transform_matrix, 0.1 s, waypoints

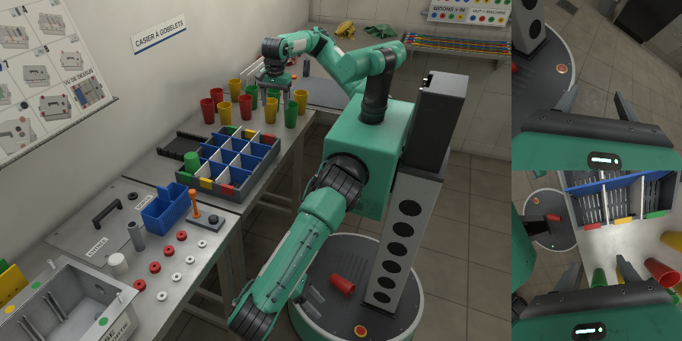R 412 -64 1008, -1 0 -100, 100 5 -1, 74. L 61 317 490, -80 8 -60, -15 93 32, 70. Base. Camera -105 993 1618, 40 -68 -61, -88 -48 -4
right matrix: -0.048 0.999 -0.005 0.412 0.999 0.048 0.000 -0.064 0.000 -0.005 -1.000 1.008; gripper: 0.074
left matrix: -0.581 -0.154 -0.800 0.061 -0.351 0.933 0.075 0.317 0.735 0.324 -0.596 0.490; gripper: 0.070
base: 0.000 0.000 0.000

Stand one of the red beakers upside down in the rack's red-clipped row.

right matrix: -0.048 0.999 -0.004 0.411 0.999 0.048 0.001 -0.064 0.001 -0.004 -1.000 1.007
left matrix: -0.624 -0.038 -0.780 0.065 -0.202 0.973 0.114 0.249 0.755 0.229 -0.615 0.454
base: 0.000 0.000 -0.001
